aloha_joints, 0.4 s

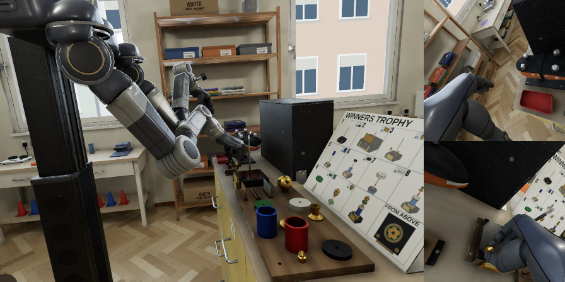R joints -20 38 -53 77 -10 -92 81, 461 116 77, 7 5 -100, 97 -22 6, 1, tips 18 35 124, 17 59 126, 6 45 63, -10 43 56, -22 42 51. L joints 8 39 34 123 -24 -116 -17, 375 430 261, 0 0 -100, -72 -69 0, 96, tips 15 12 123, 21 -106 124, 4 -106 125, -13 -107 122, -28 -104 102. Torso joints 710. Base. Camera 287 -770 361, 9 98 -20, 99 -11 -7
[0.139, 0.688, 0.586, 2.144, -0.417, -2.018, -0.293, 1.00, 0.015, 0.012, 0.123, 0.021, -0.106, 0.124, 0.004, -0.106, 0.125, -0.013, -0.107, 0.122, -0.028, -0.104, 0.102, -0.349, 0.663, -0.917, 1.351, -0.177, -1.609, 1.416, 0.01, 0.018, 0.035, 0.124, 0.017, 0.059, 0.126, 0.006, 0.045, 0.063, -0.010, 0.043, 0.056, -0.022, 0.042, 0.051, 0.710, 0.000, 0.000, 0.000]

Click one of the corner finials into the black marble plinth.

[0.139, 0.688, 0.586, 2.144, -0.417, -2.019, -0.293, 1.00, 0.015, 0.012, 0.123, 0.021, -0.106, 0.124, 0.004, -0.106, 0.125, -0.013, -0.107, 0.122, -0.028, -0.104, 0.102, -0.365, 0.662, -0.932, 1.323, -0.200, -1.614, 1.425, 0.01, 0.020, 0.053, 0.118, 0.019, 0.041, 0.119, 0.006, 0.044, 0.064, -0.010, 0.043, 0.056, -0.021, 0.041, 0.052, 0.710, 0.000, 0.000, 0.000]
